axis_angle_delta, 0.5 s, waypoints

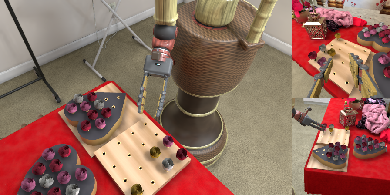R 410 312 145, 42 70 -57, 86 -51 0, 46. Camera 561 750 747, -19 -62 -76, -96 29 0

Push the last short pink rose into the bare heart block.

position: -4.9 7.1 -3.9; rotation: 0.03 0.04 1.00 7.6
